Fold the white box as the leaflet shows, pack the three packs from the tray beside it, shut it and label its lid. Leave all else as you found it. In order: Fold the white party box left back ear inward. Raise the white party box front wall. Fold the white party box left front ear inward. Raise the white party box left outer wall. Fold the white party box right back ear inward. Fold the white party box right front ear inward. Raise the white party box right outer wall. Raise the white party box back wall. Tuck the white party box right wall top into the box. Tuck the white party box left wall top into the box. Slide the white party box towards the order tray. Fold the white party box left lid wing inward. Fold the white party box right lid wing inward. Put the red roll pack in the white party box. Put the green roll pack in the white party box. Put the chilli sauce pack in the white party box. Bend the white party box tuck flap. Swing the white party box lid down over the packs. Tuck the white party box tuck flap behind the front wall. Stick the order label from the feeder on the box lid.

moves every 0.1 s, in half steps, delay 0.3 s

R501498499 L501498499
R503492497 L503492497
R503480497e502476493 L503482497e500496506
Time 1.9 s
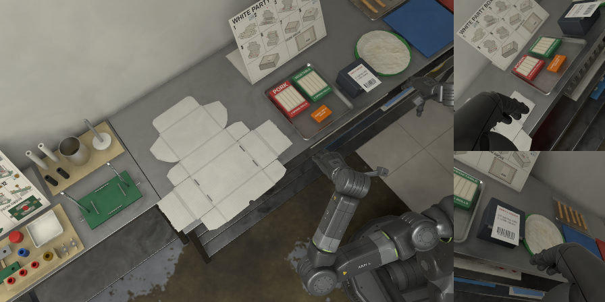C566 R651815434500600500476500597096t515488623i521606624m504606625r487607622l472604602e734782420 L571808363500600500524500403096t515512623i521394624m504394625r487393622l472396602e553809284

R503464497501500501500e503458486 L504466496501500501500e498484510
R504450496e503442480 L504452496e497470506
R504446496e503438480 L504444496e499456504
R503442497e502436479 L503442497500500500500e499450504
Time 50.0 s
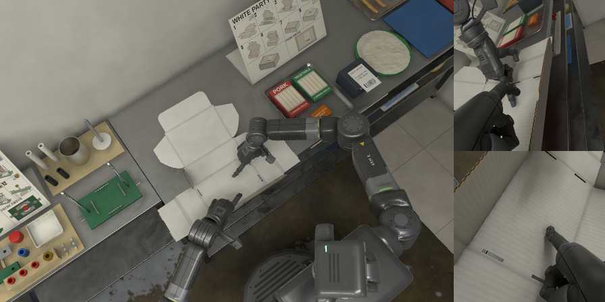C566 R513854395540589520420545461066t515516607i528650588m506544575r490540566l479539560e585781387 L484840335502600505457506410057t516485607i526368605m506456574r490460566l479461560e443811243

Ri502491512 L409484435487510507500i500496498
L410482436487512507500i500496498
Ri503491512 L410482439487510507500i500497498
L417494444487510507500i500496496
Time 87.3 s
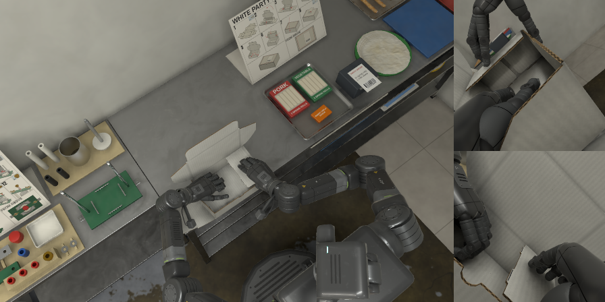C566 R506842374478591535437459566094t515492624i521601626m504600625r488597622l473593608e606819368 L469862363520596518419526448000t565405580i523419605m505415611r487422606l468431591e453815271

R490518504502502490500t500499500i500503499m500504500r500505500l499508497
R490524507503500486500t500496499i500505498m500506499r500509499
R494524508504492485500t501496499i500505498m500506499r500509499l499511495 Lm501503503
R504520510506482486500i500504499r500507499e514480517
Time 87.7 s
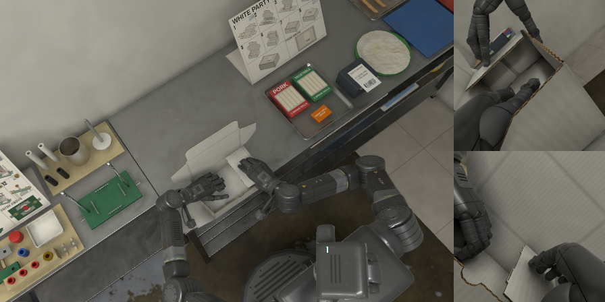C566 R506843374479591536436459565095t515491624i521601626m504601625r488597622l473593608e606820368 L470862363520596518419526448000t565405580i523419605m505415611r487422606l468431591e453815271

R513516510506474486500t500498499m500502500
R517512512504468487500r500501500 Lm500503503
R518508513499464490500 L499536490
R518504513496462493500t500501500m500498501
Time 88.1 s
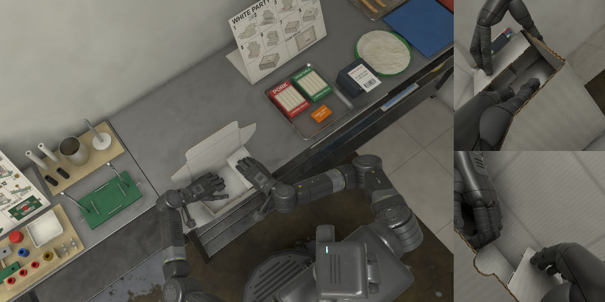C566 R506847375485591538429463560096t516486623i521607624m504608624r488607621l472603603e604818369 L469862363520596518419526448000t565405580i523419605m505415611r487422606l468431591e453815271

R517504512496462493500
R515504510496462493500m501496501
R514504512496462493500i500499500m501495501 Lm500503502
R511504511497470494500m501494501
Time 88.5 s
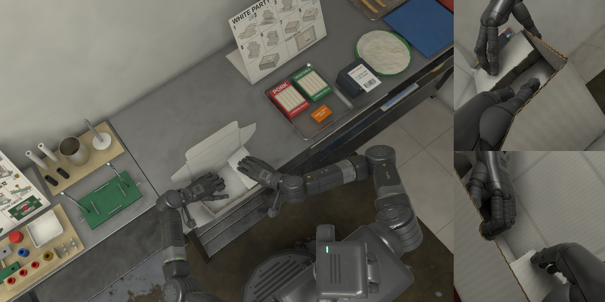C566 R509848377483592536414468541096t516485622i521608623m504611624r487609621l472605602e614811374 L470862363520596518419526448000t565405580i523419605m505415611r487422606l468431591e453815271

R504504507m501494502 Lm501504502
R500504503497496497500m501494502r501498501
Ri500498501m500493502
Ri500499500
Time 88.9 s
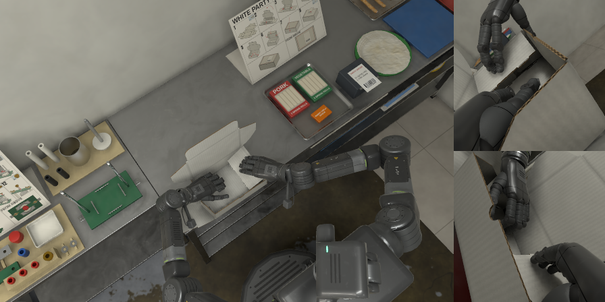C566 R513848378478593530406472518096t516487622i521608623m504611624r487609621l472605602e622801377 L470862363520596518419526448000t565405580i523419605m505415611r487422606l468431591e453815271

R497504503499498499500t500501501i500498501m500495501r500498500l500499501
R497504506496486496500t499506502i500494502m500497500r500499500l500495503
R498504510493474493500t500511502i500491502l500492504e501452521
R498504513492466491500t500510501i500501499l500492504 Lm500504503
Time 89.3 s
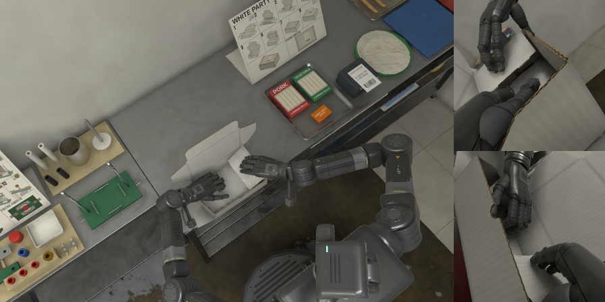C566 R513848378477593529405472516096t516487622i521606624m504609625r488608621l472605602e623800378 L470862363519596518419526448000t565405580i523419605m505415611r487422606l468431591e453815271

R496502513492464491500t500510500i500504499m500499500l500496502
R494502511492464491500t500509500i500501500l500501500
R493502513492464491500t500506502i500489503m501497501
R493502513490468493500t500503502m501497501e466430525
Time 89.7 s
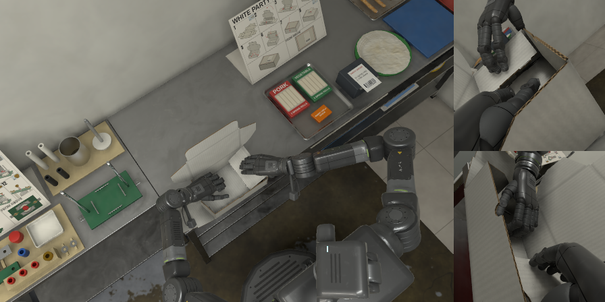C566 R513848380476595523403475502094t515496624i521603624m504607625r488607621l472598606e623793381 L470862363519596518419526448000t565405580i523419605m505415611r487422606l468431591e453815271

R493502513493472493500t500503500i500488502m501495501l501498501e469454517
R494504511494472491500
R497508508493468490500
R497510506490466490500t500502499i500493500m500498500l500498501
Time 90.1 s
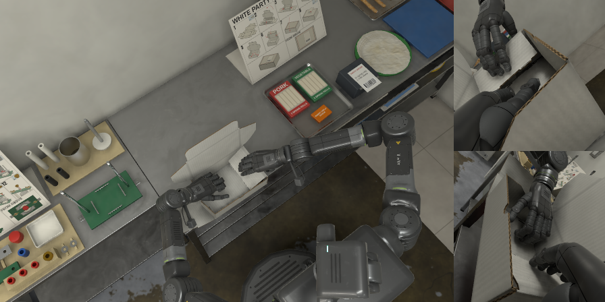C566 R512848381477597511404479479085t515504626i521602625m504606625r488607621l472599605e618779387 L470862363520596518419526448000t565405580i523419605m505415611r487422606l468431591e453815271

R500514500490464490500t500504500i501492500m500496500l500497501
R499514499490464490500t500504500i501492500m500496500l500497501
R500516500490466487500t500505500i501492500m500495500l500496501
R499512501492472489500t500504500m500496500l500497501
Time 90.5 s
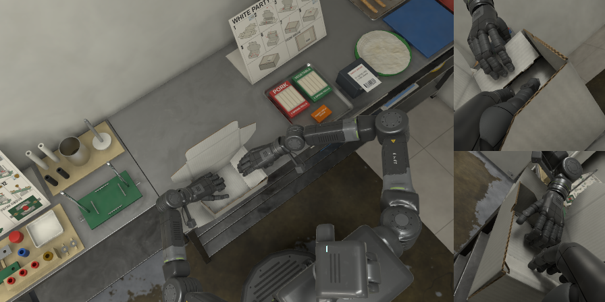C566 R512849383481598503410483461077t516507625i520596626m504603625r488607621l473596607e613779387 L470862363520596518419526448000t565405580i523419605m505415611r487422606l468431591e453815271

Rt500504499i500493500m500496500l500497501
Rt500504500i500493501m500496500l500497501
Rt500503500l500497501
Rt499492500i501498500m500492500r500482501l500499500
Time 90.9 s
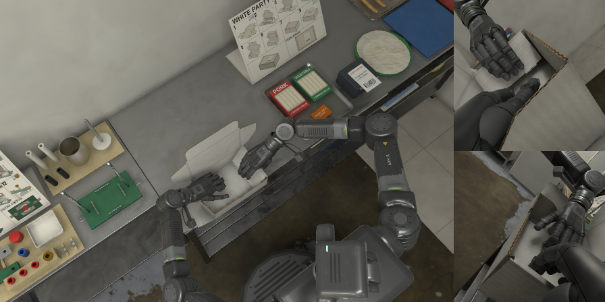C566 R512852383488599493420486442066t516513625i521590625m504597625r488607621l473591608e606784387 L470862363520596518419526448000t565405580i523419605m505415611r487422606l468431591e453815271

hold
Rt501501500i501501500r500497500l499499500
Rt503521500m499489500r500492499l498488502
Rt502521501i500489500r499485500l498486502
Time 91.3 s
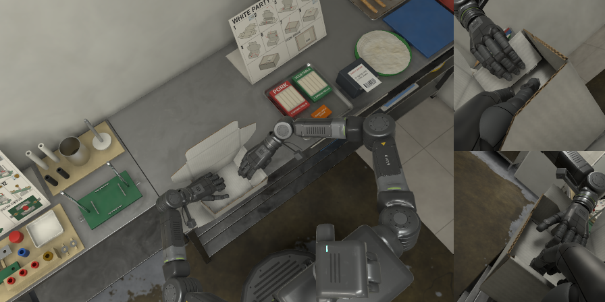C566 R512852383489599492421486440062t515512625i520588625m504590625r488597622l473588609e606784387 L470862363520596518419526448000t565405580i523419605m505415611r487422606l468431591e453815271

Rt502520500i500487500r496487501l499486502
Rr497489500l500487500
Rt501507499r499489500l501487499
Rt501511497i500496500m500496500r501489499l501487499
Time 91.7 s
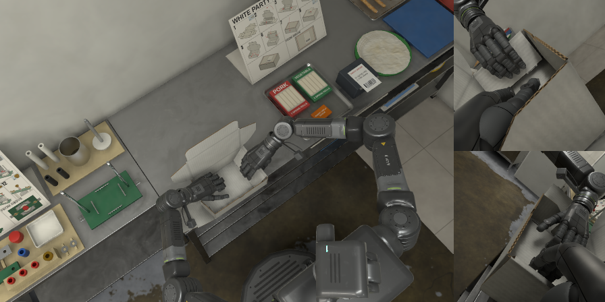C566 R512852382489599492421486440044t517526625i521586626m504584626r488586622l471578611e606784387 L470862363520596518419526448000t565405580i523419605m505415611r487422606l468431591e453815271

Rt501513496i500496500m500498500r501490499l502487498
Rt500514496r501490499l502487498
Rt500515495r501490499l503488497
Rt499517495r502490499
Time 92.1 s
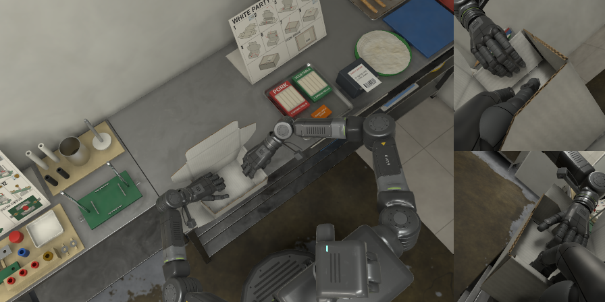C566 R513852383489599492421487440028t518533625i521576626m503576626r485570622l470565611e606784387 L470862363520596518419526448000t565405580i523419605m505416611r487422606l468431591e453815271

Rt499519494r502489497
hold
hold
R500502503497502503500t498503499i500494500m501494500r501497499l503494499
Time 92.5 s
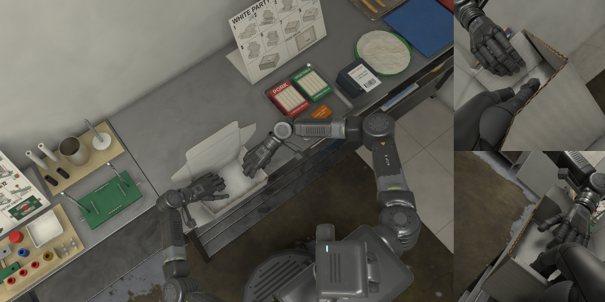C566 R512852382489599492422487439027t517532625i521573626m503576626r486565623l470561611e605784387 L470862363520596518419526448000t565405580i523419605m505415611r487422606l468431591e453815271

R501504504497502506500
R503506506497502506500i500494500m500494500
R504508504496502504500i500494500m500494500r501497499
R506508506t498503499i500499500m500494500
R506508506497502503500m500494500
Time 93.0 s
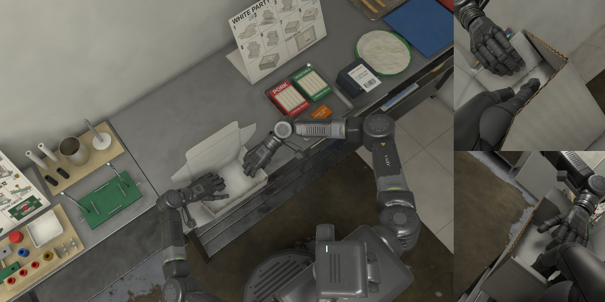C566 R512852382487599491422484439024t517531626i521568626m504570626r487565622l470561611e606786387 L470862363520596518419526448000t565405580i523419605m505415611r487422606l468431591e453815271

Rt499510497i500493498m500498499l502501498 Lm501505502
Rt500523492i499486496m500495497r501496498
Rt502534485i499480494m500491496r501494498
Rt503536483i499477492m500489495l501497499
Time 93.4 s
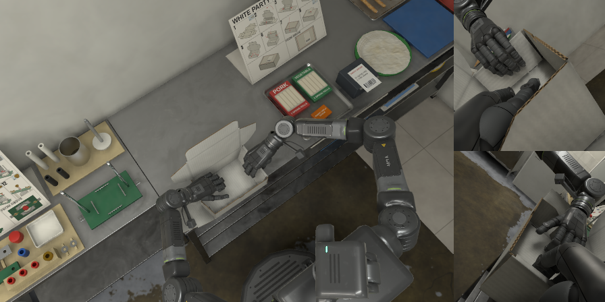C566 R512852382485598489423481439022t517531625i521568626m504567626r487565622l470562611e606787386 L470862363520596518419526448000t565405580i523419605m505415611r487422606l468431591e453815271

Rr501493498l501496499
Rt503534484m501489496
hold
Ri499480493m501492497l500497500
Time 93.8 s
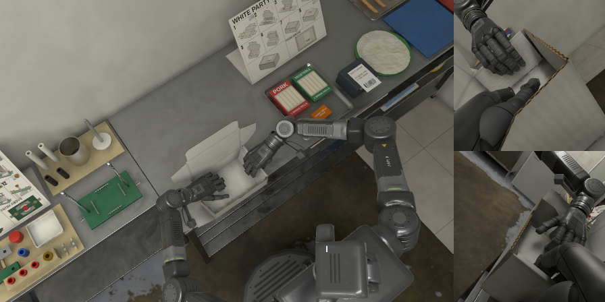C566 R513853383484598489423481439019t517534624i521567626m504567625r487566622l471564609e607787386 L470862363519596518419526448000t565405580i523419605m505416611r487422606l468431591e453815271

hold
hold
Lm500504503
hold
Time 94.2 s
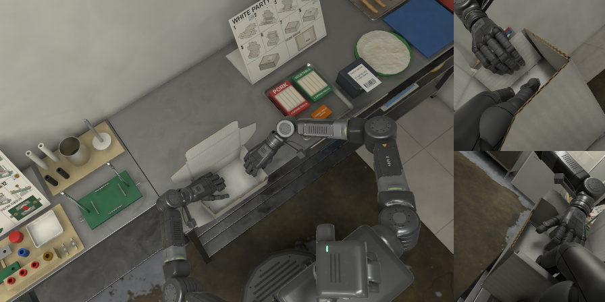C566 R513853383484598489423481440013t517536624i521564625m505564624r488563621l471562609e607787386 L470862364519596518419526448000t565405580i523419605m505416611r487422606l468431591e453815271

hold
Rr500495499l500499500
hold
hold
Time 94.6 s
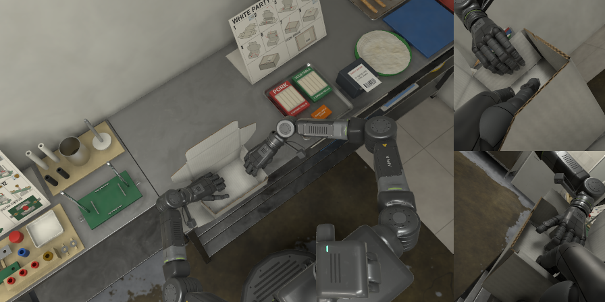C566 R513853383484598489423481440013t517536624i521564625m505564624r488563621l471562609e607787386 L470862363519596518419526448000t565405580i523419605m505416611r487422606l468431591e453815271

hold
hold
hold
Lm501504503
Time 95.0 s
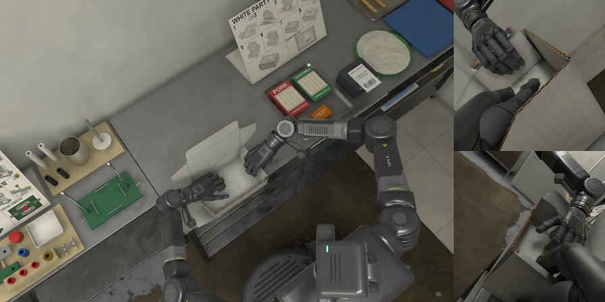C566 R513853383484598489423481440013t517536624i521564625m505564624r487563621l471562610e607787386 L470862363520596518419526448000t565405580i523419605m505416611r487422606l468431591e453815271

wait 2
R499506501504502490500e491484506
R497508500510502485500
R497508500514502480500
R497510500514502480500
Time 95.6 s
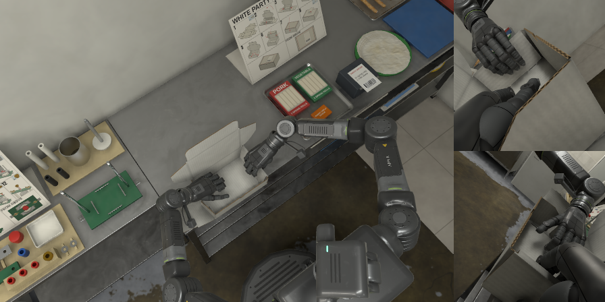C566 R513853383484598489423481440012t517537624i521564625m505564624r487563621l471562610e607787386 L470862364519596518419526448000t565405580i523419605m505416611r487422606l468431591e453815271

R499512501513502479500
R499514501513502479500t504532484r501495498l502501500
R500514503514502478500
R500516503514500478500e467472504
